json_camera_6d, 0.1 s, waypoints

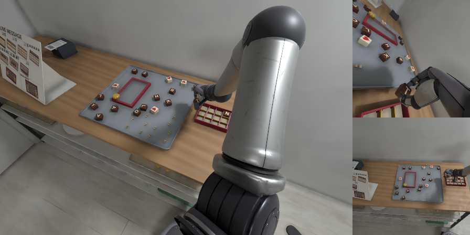R 96 -81 759, -7 47 88, -36 -84 42, 15, tips 12 19 105, 13 55 106, 6 37 57, -8 35 51. Base. Head -46 52. Camera 1426, 0 -62 -78
{"arm": {"position": [0.096, -0.081, 0.759], "rotation": [-0.932, 0.283, -0.227, -0.355, -0.837, 0.416], "gripper": 0.015, "thumb": [0.012, 0.019, 0.105], "index": [0.013, 0.055, 0.106], "middle": [0.006, 0.037, 0.057], "ring": [-0.008, 0.035, 0.051]}, "base": [0.000, 0.000, 0.000], "head": [-0.801, 0.900]}

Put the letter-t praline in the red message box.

{"arm": {"position": [0.131, -0.082, 0.760], "rotation": [-0.970, -0.192, 0.151, 0.236, -0.895, 0.378], "gripper": 0.000, "thumb": [0.013, 0.027, 0.103], "index": [0.013, 0.049, 0.104], "middle": [0.005, 0.037, 0.058], "ring": [-0.008, 0.035, 0.051]}, "base": [0.000, 0.000, 0.000], "head": [-0.793, 0.900]}
